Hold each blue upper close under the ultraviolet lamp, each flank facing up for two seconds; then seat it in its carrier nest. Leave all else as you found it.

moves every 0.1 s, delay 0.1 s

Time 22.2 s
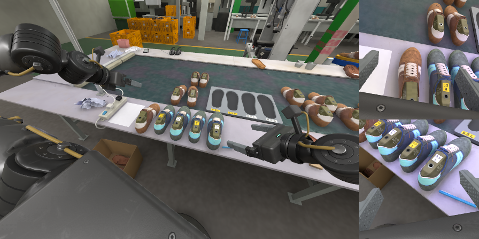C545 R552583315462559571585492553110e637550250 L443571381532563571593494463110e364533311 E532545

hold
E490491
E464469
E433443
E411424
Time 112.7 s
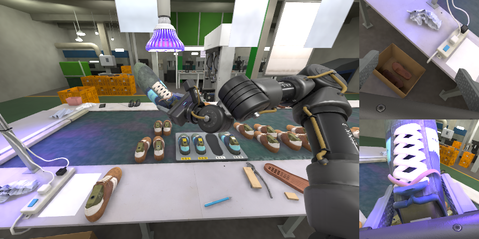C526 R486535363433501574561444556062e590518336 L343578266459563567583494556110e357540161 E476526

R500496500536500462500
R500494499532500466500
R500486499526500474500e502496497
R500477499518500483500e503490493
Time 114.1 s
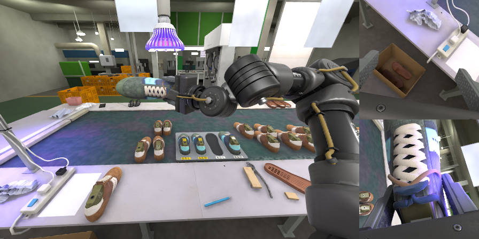C526 R486523363433500574501400501063e591515334 L343577266459563567583494556110e357540161 E476526

hold
hold
hold
hold
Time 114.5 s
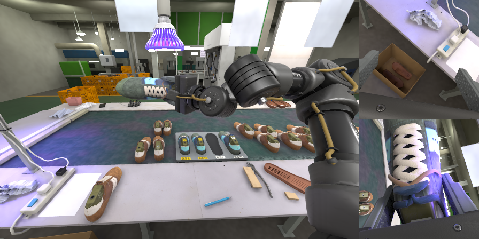C526 R486523363433500574500400500063e591515334 L343577266459563566583494556110e357540161 E476526

hold
hold
hold
hold
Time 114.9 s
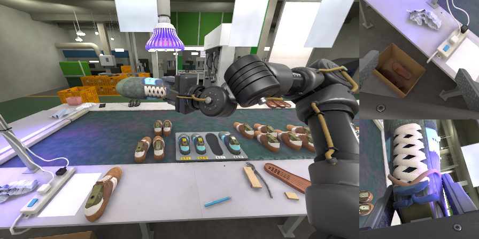C526 R486523363433500574500400500063e591515334 L343577266459563566583494556110e357540161 E476526

hold
hold
hold
hold
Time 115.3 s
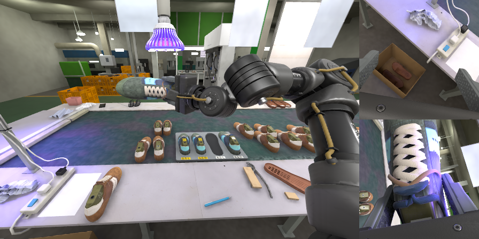C526 R486523363433500574500400500063e591515334 L343577266459563567583494556110e357540161 E476526

hold
hold
hold
R502500502499501501500
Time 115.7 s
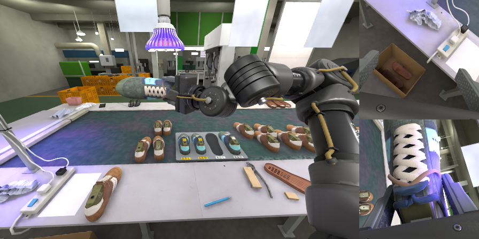C526 R486523363433500574500400500063e591515334 L343577266459563567583494556110e357540161 E476526

R505504506497503502500
R509510512495506504500
R513514517493508506500
R517519522490510507500
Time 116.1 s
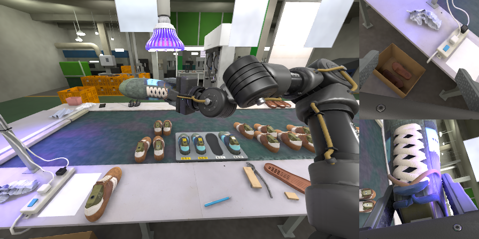C526 R488526366436501577503400505063e591515335 L343577266459563567583494556110e357540161 E476526

R519522525488511508500e496499501
R520524526488512509500e496492497
R521525525488513509500e496486494
R522524524488513509500e496486493
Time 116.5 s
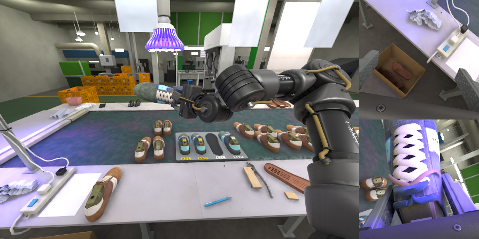C526 R495535376448508585516403519063e589514335 L343578266459563567583494556110e357540161 E476526

R522524523488512509500e497493497
R522524523488512508500e497495498
R523525522487512508500e498497498
R523525521487512509500e499502500
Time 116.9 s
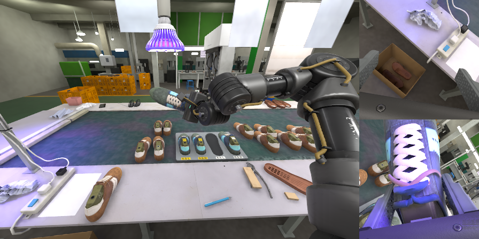C526 R505546386462518591532411531063e588511333 L343578266459563567583494556110e357540161 E476526

R523525519488512509500
R524525519488512509500
R524525519488513509500
R524525518488513509500
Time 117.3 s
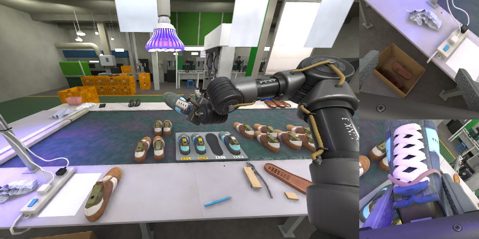C526 R514557395475532592549423540063e589513334 L343578266459563567583494556110e357540161 E476526

R524525516488512508500
R524524515488512508500
R524524514489512509500
R525525514488512509500e508511502
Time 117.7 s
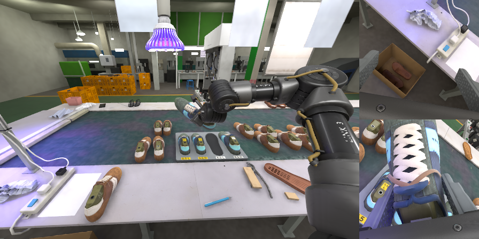C526 R524569402487546588565437542062e591518336 L343578266459563567583494556110e357540161 E476526

R525525513488512509500e509510501
R525524512488512509500
R525525511489512509500
R526525510488512508500
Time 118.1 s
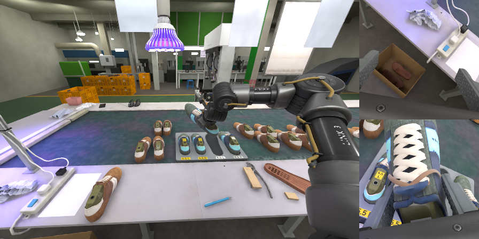C526 R534580408495560580580455539062e595524337 L343578266459563567583494556110e357540161 E476526

R526525509488512508500
R525524509489512509500
R525524508489512509500
R526523507488512509500
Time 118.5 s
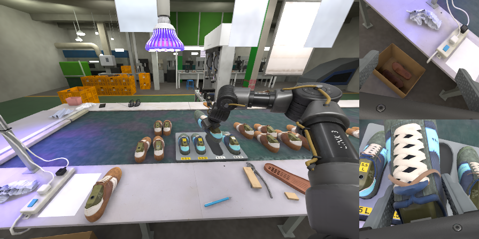C526 R545592413500573568591472531062e598530338 L343578266459563567583494556110e357540160 E476526

R526524506488512508500
R526524506489513508500
R526523505489512508500
R525520504490511508500
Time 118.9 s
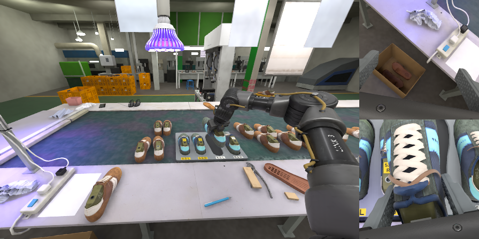C526 R556603416501585553598488518062e600535339 L343578266459563567583494556110e357540161 E476526

R521517503491509506500
R514511502494507504500
R508506500497504503500
R503500499499502501500
